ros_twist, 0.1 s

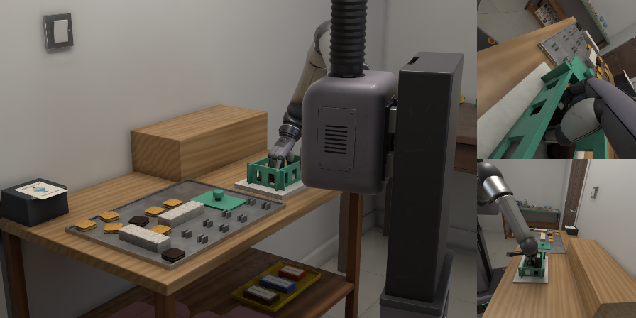R 325 -443 828, 1 2 -100, 28 96 2, 26, tips 12 13 104, 12 65 105, 5 38 52, -8 36 47. Base. Camera -227 1186 1421, 37 -88 -30, -92 -38 -1

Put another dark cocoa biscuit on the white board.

twist: {linear: {x: 0.003, y: 0.000, z: 0.024}, angular: {x: 0.64, y: -0.23, z: 0.00}}
gripper: {position: 0.030}
thumb: {thumb_x: 0.000, thumb_y: 0.000, thumb_z: 0.000}
index: {index_x: -0.001, index_y: 0.017, index_z: 0.001}
middle: {middle_x: 0.000, middle_y: 0.000, middle_z: 0.000}
ring: {ring_x: 0.000, ring_y: 0.000, ring_z: 0.000}
cmd_vel: {linear: {x: 0.000, y: 0.000}, angular: {z: 0.00}}
